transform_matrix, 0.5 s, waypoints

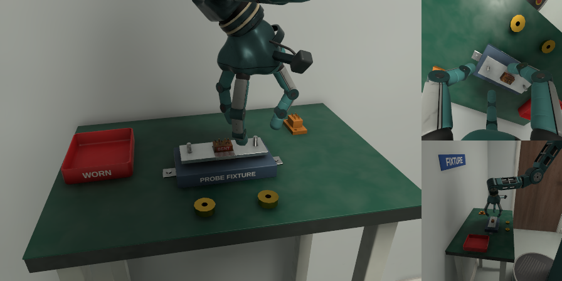R 383 264 78, 0 0 -100, -50 86 0, 67, tips 0 -42 152, 36 21 153, -36 21 152. Base. Camera -102 129 326, 81 34 -48, 37 -93 -4
matrix: -0.864 -0.503 -0.001 0.383 -0.503 0.864 -0.001 0.264 0.001 -0.001 -1.000 0.078; gripper: 0.067; thumb: 0.000 -0.042 0.152; index: 0.036 0.021 0.153; middle: -0.036 0.021 0.152
base: 0.000 0.000 0.000

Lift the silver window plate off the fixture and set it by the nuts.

matrix: -0.864 -0.503 -0.001 0.382 -0.503 0.864 -0.001 0.264 0.001 0.000 -1.000 0.050; gripper: 0.066; thumb: 0.000 -0.041 0.152; index: 0.035 0.021 0.152; middle: -0.035 0.020 0.152
